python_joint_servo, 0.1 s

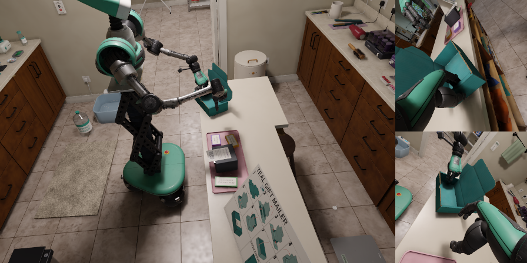R joints 38 40 -23 77 81 -88 -69, 507 -263 1045, 2 1 -100, 17 98 1, 62, tips 15 8 124, 24 85 126, 6 85 125, -10 41 66, -21 40 59. L joints 22 32 -45 99 50 -57 -32, 430 56 919, 12 5 -99, -36 93 0, 4, tips 16 -48 124, 23 -67 124, 7 -66 124, -11 -43 56, -22 -42 51. Torso joints 431. Base. Camera 409 -1493 2007, -2 73 -68, 100 -5 -8
right.servo_j([0.662, 0.692, -0.405, 1.337, 1.420, -1.531, -1.196])
right.gripper.move(0.062)
right.move_thumb(0.015, 0.008, 0.124)
right.move_index(0.024, 0.085, 0.126)
right.move_middle(0.006, 0.085, 0.125)
right.move_ring(-0.010, 0.041, 0.066)
right.move_little(-0.021, 0.040, 0.059)
left.servo_j([0.389, 0.559, -0.786, 1.727, 0.867, -0.987, -0.561])
left.gripper.move(0.004)
left.move_thumb(0.016, -0.048, 0.124)
left.move_index(0.023, -0.067, 0.124)
left.move_middle(0.007, -0.066, 0.124)
left.move_ring(-0.011, -0.043, 0.056)
left.move_little(-0.022, -0.042, 0.051)
torso.move(0.431)
base.move(0.000, 0.000, 0.000)

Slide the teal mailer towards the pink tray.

right.servo_j([0.572, 0.752, -0.337, 1.463, 1.413, -1.449, -1.027])
right.gripper.move(0.063)
right.move_index(0.024, 0.085, 0.125)
right.move_middle(0.006, 0.085, 0.126)
left.servo_j([0.390, 0.559, -0.786, 1.728, 0.866, -0.989, -0.560])
left.gripper.move(0.000)
left.move_thumb(0.019, -0.078, 0.107)
left.move_index(0.022, -0.055, 0.121)
left.move_middle(0.006, -0.052, 0.119)
left.move_little(-0.022, -0.041, 0.052)
